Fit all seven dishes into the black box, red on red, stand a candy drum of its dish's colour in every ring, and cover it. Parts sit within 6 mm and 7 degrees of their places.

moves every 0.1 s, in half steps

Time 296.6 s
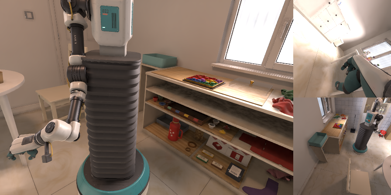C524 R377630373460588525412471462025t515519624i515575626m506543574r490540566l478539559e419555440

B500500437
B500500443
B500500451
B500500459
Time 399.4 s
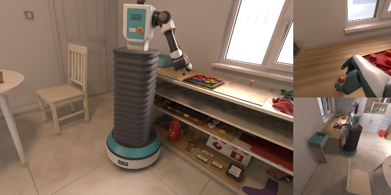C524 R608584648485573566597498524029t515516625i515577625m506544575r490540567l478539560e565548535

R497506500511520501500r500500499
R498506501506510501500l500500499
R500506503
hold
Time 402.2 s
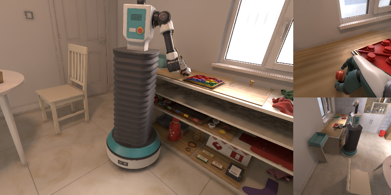C524 R608595648490571570599498516028t515517625i515576625m506544575r490540566l478539559e556553538

Rt500505500i500496500
Rt500505500i500496500
Rt500504500i500496500
Rt500505500i500496500
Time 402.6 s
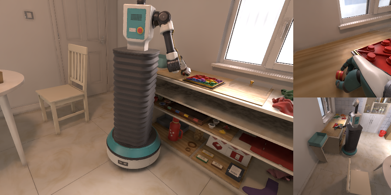C524 R608595648490571570599498516019t515524625i515571625m506544575r490540566l478539559e556553538

Rt500505500i500496500
Rt500505500i500496500
Rt500501500i499500500
Rt500504499i500496499m500500499
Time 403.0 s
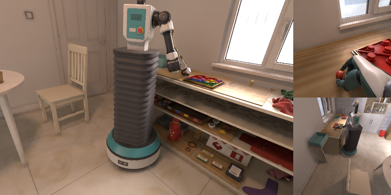C524 R608595648490571570599498516015t515527625i515569626m506544575r490540566l478539559e556553538

Rt501509497i501491498m500500497r500500497l501501497
hold
R498490501i501491498m500500497r500500497
R498472501t500508498m500500497r500500497l501500498
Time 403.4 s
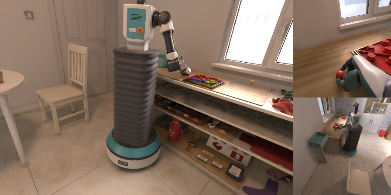C524 R608595648490571570599498516013t515528624i515568625m506544572r490540563l479540557e556553538

R500456503492500499500m500500497l500500498
R499454506473500496500m500500497r500500497l500500498
R498462510458500493500m500500497r500501497l500500498
R496474514446502490500
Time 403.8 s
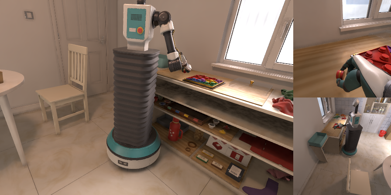C524 R608588648492578562599498516013t515528624i515568625m506544568r490540560l479540554e558553541

R496482514440502489500m500500497r500501498l500501498
R496488514438502490500
R497492513437500492500
R497494513436502490500m500501498r500501499l500501499
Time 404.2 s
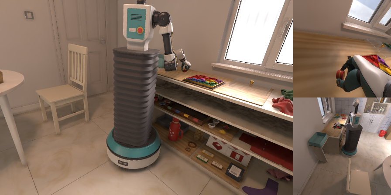C524 R608586649498597524599498516013t515528624i515568625m506544565r490541557l478541552e552558562

R496494514436502490500
R494498512436502490500
R494500512437500489500r499501499
R494502512437500489500
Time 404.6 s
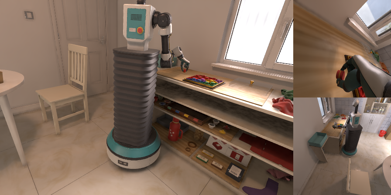C524 R608586650504599487599499515013t515528624i515568625m506545563r490542557l478542551e547556585

R497504513437500489500
R497506513438502490500
R498510510443502490500
R496516508453500492500
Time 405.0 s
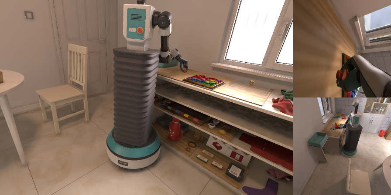C524 R608587651510582444599498515013t515528624i515568625m506545563r490542556l478542551e545550602

R497520503464500493500
R497522500479500496500
R497522497
R496514498
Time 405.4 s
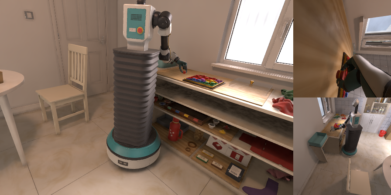C524 R608591651512570430599498516013t515528624i515568625m506545563r490542556l478542551e545546609

R497506500
hold
hold
hold
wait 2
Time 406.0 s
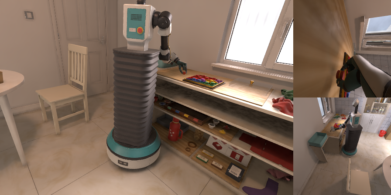C524 R608593651512571430599498516013t515528624i515568625m506545563r490542556l478542551e545545609

hold
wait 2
R499504498
R497510497
R497514497
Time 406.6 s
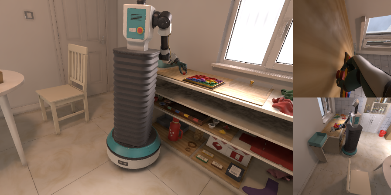C524 R608594651512571430599498516013t515528624i515568625m506545563r490542556l478542551e545545609

R499510498
R497506500
hold
R497500500
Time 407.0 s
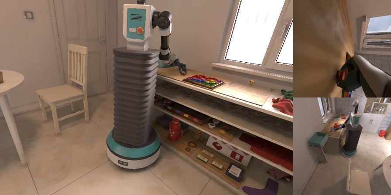C524 R608596651512571430599498516013t515528624i515568625m506545563r490542556l478542551e546545609

R499498498
hold
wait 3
R497496497
hold
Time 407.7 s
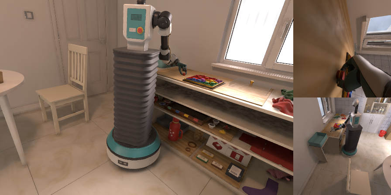C524 R608596651512571430599498516013t515528624i515568625m506545563r490542556l478542551e546545609

hold
hold
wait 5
Rt500506499i501492498
R499494498t500502500i500497500
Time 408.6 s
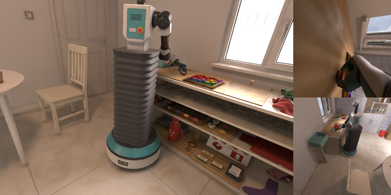C524 R608596651512571430599498516014t515527624i515568625m506545563r490542556l478542551e546545609

R499492498t500499500i500501500
R499490498t500498500i500503500
R496480498t500496500i500505500
R497466500503500500500t500493500i500506500m500499505r500498503l500500502
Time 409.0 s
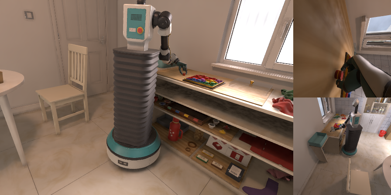C524 R608594651512571430599498516019t515524624i515572625m506545563r490542556l478542551e545546609

R497446497511500501500i500503500m500500506r500498506l501498505
R498434494525500503500m500500506r500498506l500499503
R500442490545498508500m500500506r500500502l501498505
R500462487560498511500m500499505r500500502
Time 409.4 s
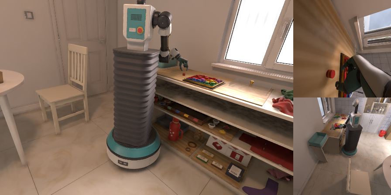C524 R608584650510584447599498516025t515519624i515575625m506544572r490540562l478539557e545550602

R502480486568498512500r500500502
R500490487567498510500l500500502
R500498490559498509500m500500501r500500502
R498504491547498508500r500500502
